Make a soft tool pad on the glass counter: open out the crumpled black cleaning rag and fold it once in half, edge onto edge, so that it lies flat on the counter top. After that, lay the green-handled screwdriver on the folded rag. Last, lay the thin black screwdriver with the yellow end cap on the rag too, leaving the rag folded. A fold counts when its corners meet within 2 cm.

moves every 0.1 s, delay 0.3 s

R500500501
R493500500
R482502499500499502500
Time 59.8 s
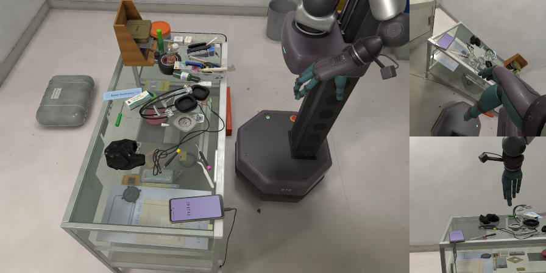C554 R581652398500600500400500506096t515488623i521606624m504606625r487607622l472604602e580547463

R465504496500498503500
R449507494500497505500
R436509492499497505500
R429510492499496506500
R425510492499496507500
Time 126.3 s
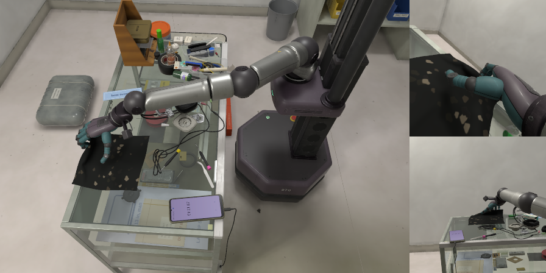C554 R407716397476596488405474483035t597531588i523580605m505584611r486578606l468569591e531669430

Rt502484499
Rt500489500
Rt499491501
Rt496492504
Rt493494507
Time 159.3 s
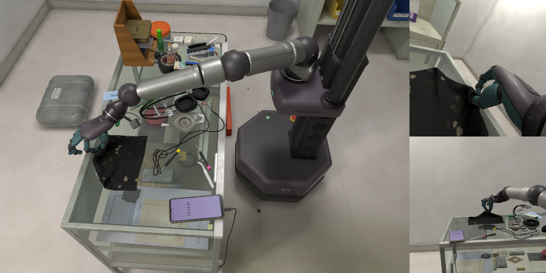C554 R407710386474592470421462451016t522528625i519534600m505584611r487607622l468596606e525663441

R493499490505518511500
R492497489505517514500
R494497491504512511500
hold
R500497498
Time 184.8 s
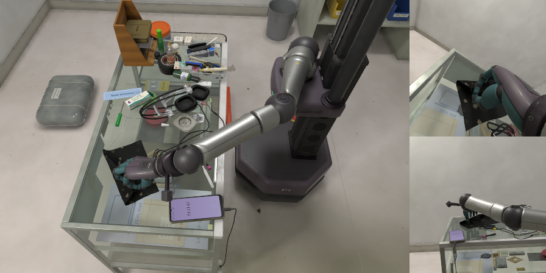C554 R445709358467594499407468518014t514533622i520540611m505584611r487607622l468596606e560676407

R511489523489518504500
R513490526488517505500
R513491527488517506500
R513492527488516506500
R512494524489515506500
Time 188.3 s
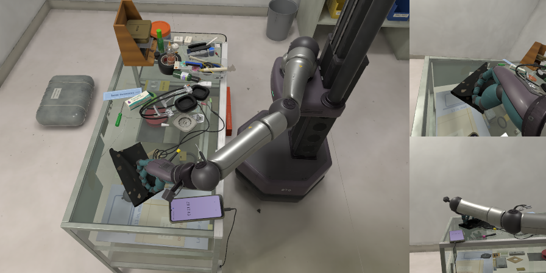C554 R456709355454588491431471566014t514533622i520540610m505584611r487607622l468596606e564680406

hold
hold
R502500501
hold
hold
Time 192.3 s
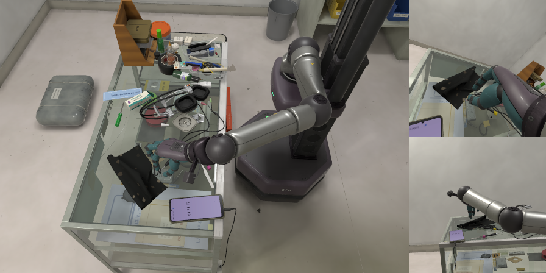C554 R467696365465594498416470546030t522525625i521557626m505584611r487607622l468596606e584671401

Ri499506500m500502503r499512495l498509495
Ri499513502m500509502r499510496
Ri499513502m500511502l498508496
Ri500513502m500509502l499503499
Ri500513501m500505502l500501499
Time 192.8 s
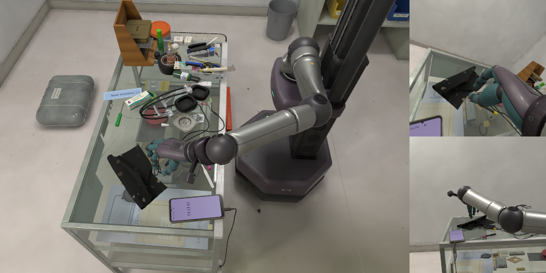C554 R467696365465594498417470546026t522533625i520564626m505585614r486619617l467602602e584671401

Ri501513500m500505502l500503498
Ri501513499m500504502l500502499
Ri501513499m500504502l500501500
Ri500512498m500504502l500501500
Ri500510498m500504501l500502499
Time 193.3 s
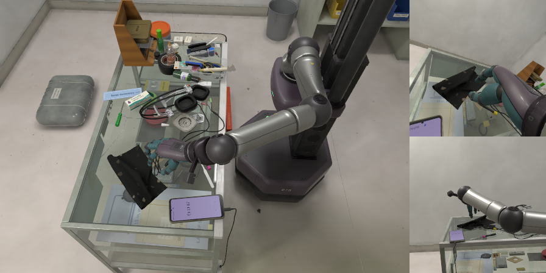C554 R467696365465594498417470546042t522534625i521586628m505596618r486621616l466608599e584671401

Ri500509497m500504501l499503498
Ri500508498m500504501
Ri500507498m500503501
R501499500500499500500i500506498m500503501l500501499
R499501499502493501500m500503501
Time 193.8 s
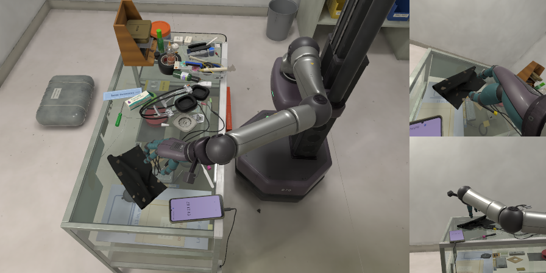C554 R467696365465594498417470546052t522534625i521600626m504603620r486621616l465609599e584671401

R497504496503485502500m500504501
R494506495504479503500m500504501
R493507494504477504500m500504501
R493507494504476504500m500504501e511493500
R493508493504476504500m500504500
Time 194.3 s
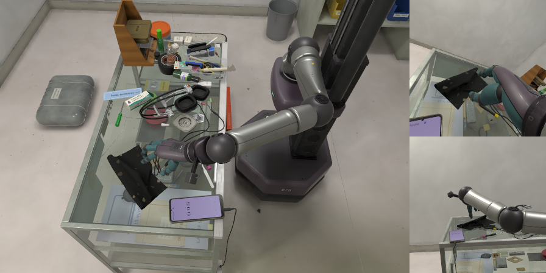C554 R466698364464593497412468535056t522535625i521604625m504609621r486621616l466608600e587671401

R493508493504475504500m500504500
R492508493504475504500m500504500
R493507493504475504500m500504500
R493508494505476504500m500504500
R492508494505476504500m500504500
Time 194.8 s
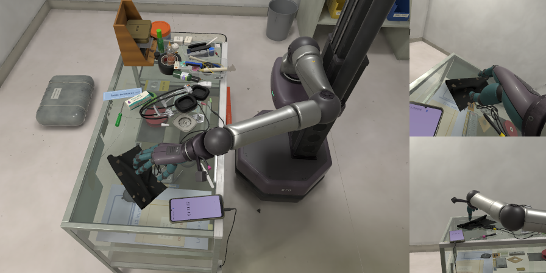C554 R463701360462592490407462503060t522535625i521604625m504615622r486621616l466608600e590665402

R492508494504476504500m500504500
R492508494504476504500m500504500
R493506494504477504500l499503498
R496502495503483503500
R499498496
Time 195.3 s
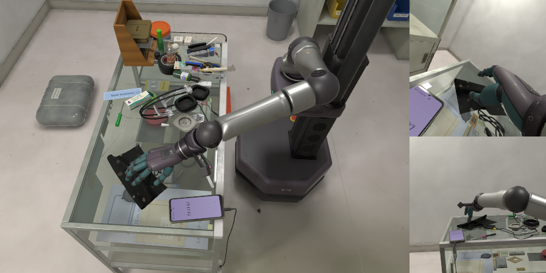C554 R459705358463591483414459471063t522535625i521604625m504622622r486621616l466608600e581647409

R502497497500495501500
hold
hold
hold
hold
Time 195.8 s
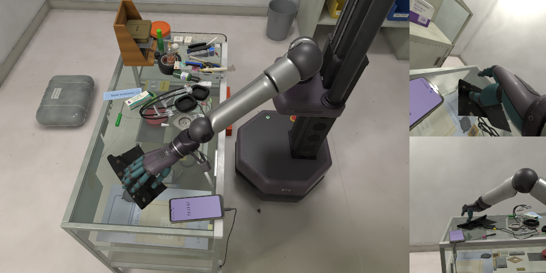C554 R458706356463591480420458457064t522535625i521604625m504623622r486621616l465611598e570636418

hold
hold
hold
R500499502
hold
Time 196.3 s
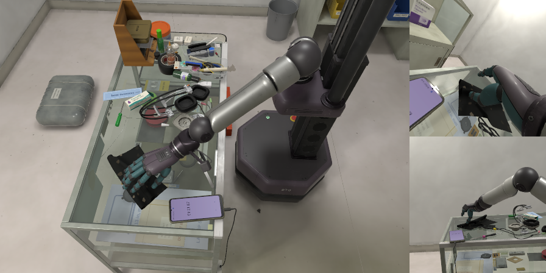C554 R458706356463591480420458457064t522535625i521604625m504623622r486621616l465611598e570636419

hold
hold
hold
R500505501
R499511502501500499500
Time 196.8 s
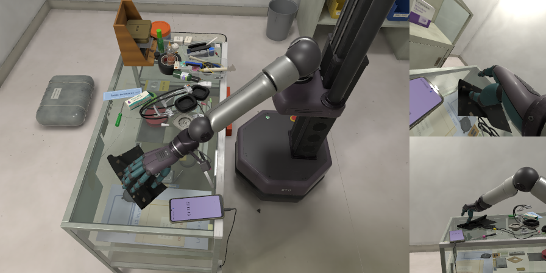C554 R458706356463591480420458457064t522535625i521604625m504623622r486621616l465611598e569636419

R498515503
R498515503
R499513502
R499511502
hold
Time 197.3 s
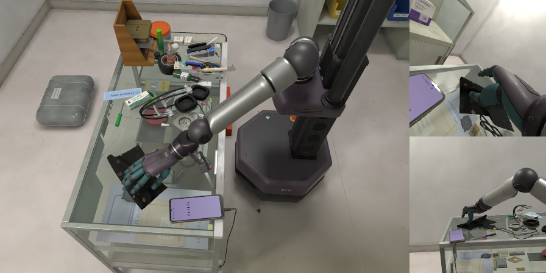C554 R457710357464591481420459457064t522535625i521604625m504623622r486621616l465611598e568637419

hold
R501501501
hold
hold
hold
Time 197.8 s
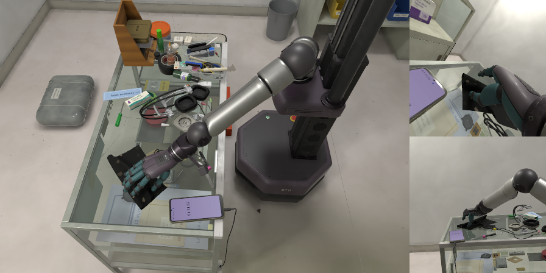C554 R457713357464591481420459457063t522535625i521604625m504623622r486621616l465611598e566638419

R493500497
R484500493500501500500
R476500489
R473500487500502500500e493542480
R472500486e489545482
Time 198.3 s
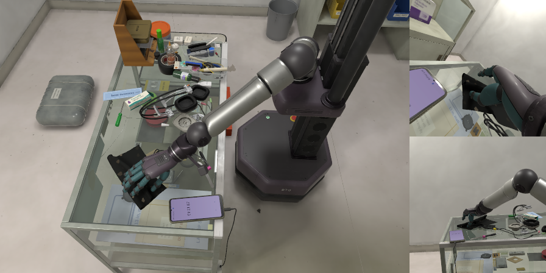C554 R455713356464591481420459457062t522536625i521604625m504623622r486621616l465611598e565640418

R471499486500502500500
R473500486
R475500488
R483500492
hold
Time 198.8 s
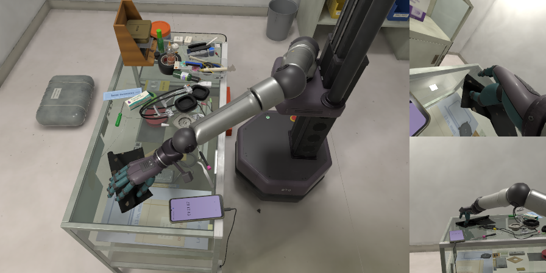C554 R443713351464592482418460459062t522536625i521604625m504623622r486621616l465611598e561655412

hold
hold
hold
hold
R502500495
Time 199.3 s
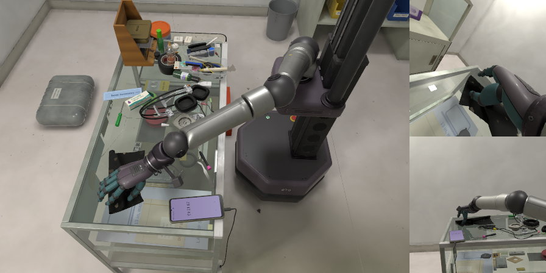C554 R439713349464591482418460459062t522536625i521604625m504623622r486621616l465611598e557661412

R504500488
R505500483
R506500481
R505500486
hold
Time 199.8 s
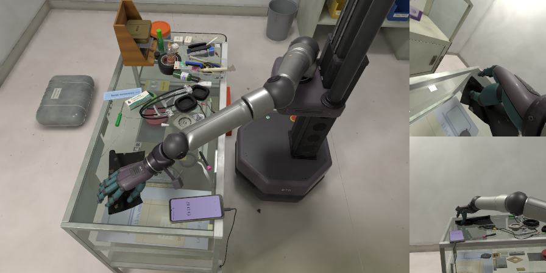C554 R439713346464591482418460459062t521537625i521604625m504623622r486621616l465611598e556664412

hold
hold
hold
R503490503
R505480505500501500500
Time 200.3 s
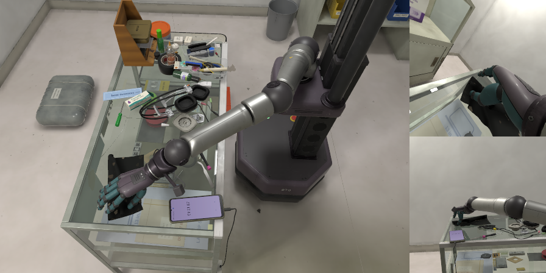C554 R440713342464591482418459459061t521537624i521604625m504623622r486621616l465611598e556667411

R509472513500502500500
R513471522499503501500
R516477533499505501500
R518485541499507501500
R518492542500507501500e534473498
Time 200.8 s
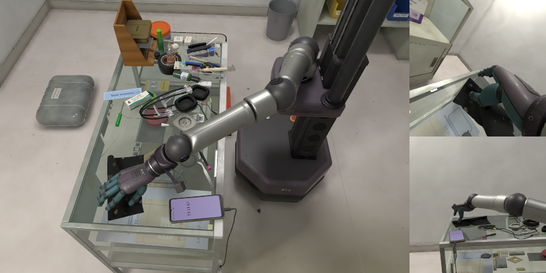C554 R442707345463591482418459460064t522535625i521604625m504623622r486621616l465611598e560661411

R517495538500507501500e529478499
R512497527e519488499
Re510493500
hold
hold
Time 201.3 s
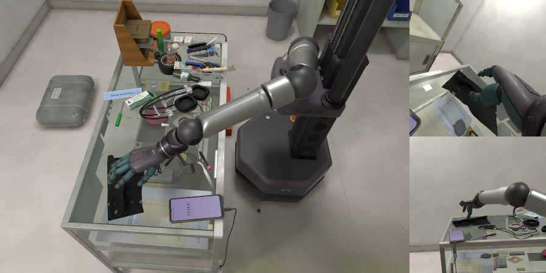C554 R448703359461591485415458468064t522535625i521604625m504623622r486621616l465611598e571649411

hold
hold
R497498510501497499500
R493496520501494498500
R487494536502489497500
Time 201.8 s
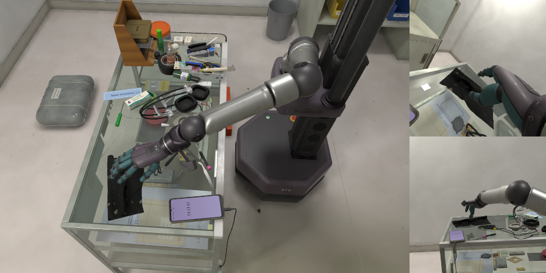C554 R449703360460591485415458468064t522535625i521604625m504623622r486621616l465611598e572648411

R485492545502485496500
R482490551502482495500
R480488550502481495500
R479490546502479496500
R479495541502478497500
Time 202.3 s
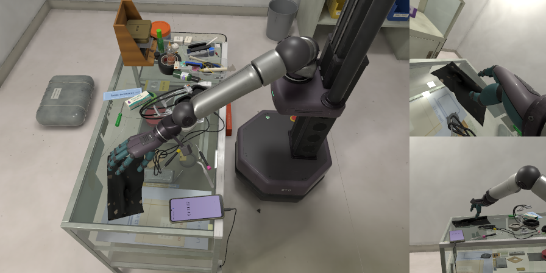C554 R444703373467593483418463456064t522535625i521604625m504623622r486621616l465611598e557630430

R478501536501477498500
R476505534501477499500e458516544
R475509532501477499500
R474510531501477499500
R476510528501479498500
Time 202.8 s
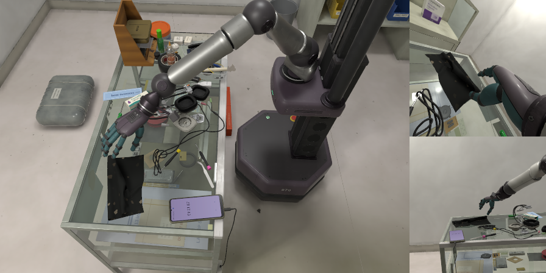C554 R436702389477595478433468433064t522535625i521604625m504623622r486621616l465611598e537627456

R479509525501482498500
R487506518501487499500
hold
R498501505
hold
